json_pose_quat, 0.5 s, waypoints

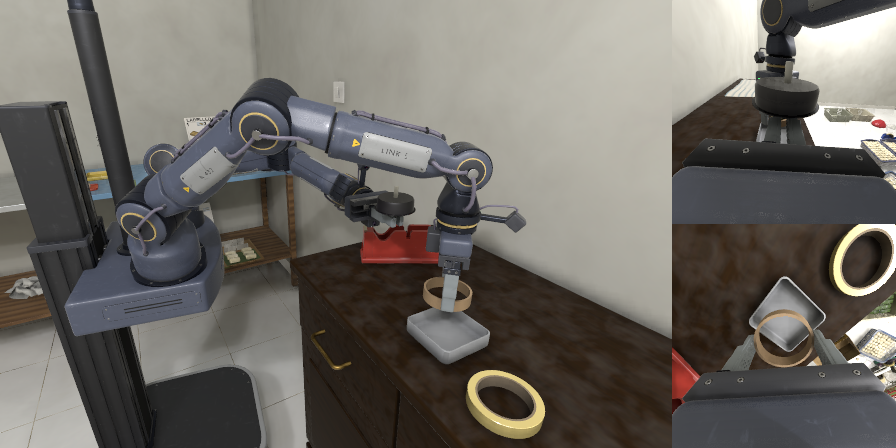R 546 -517 100, 0 0 -100, -58 -81 0, 80. L 517 -363 180, 10 -100 -1, -100 -10 0, 7. Base. Camera 171 -972 457, 31 87 -38, 94 -34 0
{"right": {"position": [0.546, -0.517, 0.100], "rotation": [0.002, 0.952, -0.306, -0.001], "gripper": 0.080}, "left": {"position": [0.517, -0.363, 0.180], "rotation": [0.473, 0.525, -0.477, 0.523], "gripper": 0.007}, "base": [0.000, 0.000, 0.000]}

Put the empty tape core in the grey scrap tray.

{"right": {"position": [0.547, -0.527, 0.069], "rotation": [0.001, 0.949, -0.315, 0.003], "gripper": 0.077}, "left": {"position": [0.516, -0.363, 0.180], "gripper": 0.000}}
